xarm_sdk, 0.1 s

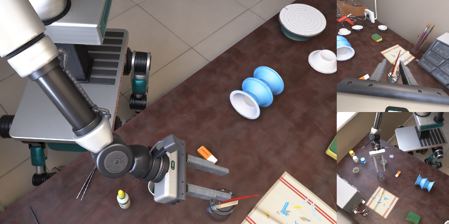R 493 511 164, -3 84 -54, 100 3 0, 47. Camera 737 397 848, -53 -2 -85, -6 100 1
arm.set_servo_cartesian([493.0, 510.6, 163.9, -179.8, -57.3, 91.7])
arm.set_gripper_position(315)

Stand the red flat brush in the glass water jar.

arm.set_servo_cartesian([493.7, 484.7, 211.1, -179.7, -57.3, 91.7])
arm.set_gripper_position(483)
